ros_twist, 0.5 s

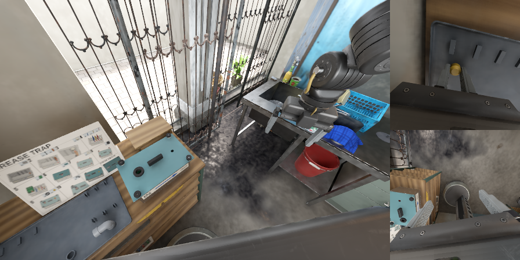R 358 -350 431, 0 0 -100, -58 -81 0, 110. L 183 793 27, 0 0 -100, 51 -86 0, 25. Base. Camera 128 -12 766, 66 -10 -74, -15 -99 0

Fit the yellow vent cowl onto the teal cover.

right_twist: {linear: {x: 0.000, y: 0.001, z: 0.000}, angular: {x: 0.00, y: 0.00, z: 0.00}}
right_gripper: {position: 0.110}
left_twist: {linear: {x: 0.056, y: -0.113, z: 0.115}, angular: {x: 0.01, y: 0.00, z: 0.16}}
left_gripper: {position: 0.000}
cmd_vel: {linear: {x: 0.000, y: 0.000}, angular: {z: 0.000}}
